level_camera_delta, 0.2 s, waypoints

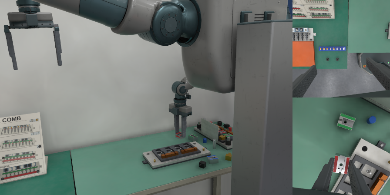R 164 534 1247, 0 100 1, 64 1 -77, 36. L -373 73 822, 0 100 0, 88 0 48, 128. Base. Camera 608, -1 25 97, 100 5 0

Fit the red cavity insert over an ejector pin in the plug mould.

R480493464499456500464 L500500500 B500500500
